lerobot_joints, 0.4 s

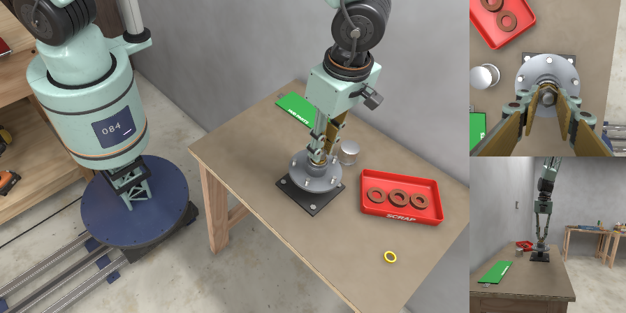R joints -26 36 110 0 34 30, 674 314 166, 0 0 -100, -6 -100 0, 29. Torso joints 143. Base. Camera 947 -194 805, -48 40 -78, 65 76 0
{"j1.pos": -26.0, "j2.pos": 36.0, "j3.pos": 110.2, "j4.pos": -0.2, "j5.pos": 34.0, "j6.pos": 29.7, "grip.pos": 16, "t1.pos": 143.1, "forward.pos": 0.0, "left.pos": 0.0, "turn_left.pos": 0.0}

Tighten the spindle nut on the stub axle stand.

{"j1.pos": -26.0, "j2.pos": 36.0, "j3.pos": 110.2, "j4.pos": -0.1, "j5.pos": 34.0, "j6.pos": 67.1, "grip.pos": 1, "t1.pos": 143.1, "forward.pos": 0.0, "left.pos": -0.2, "turn_left.pos": 0.0}
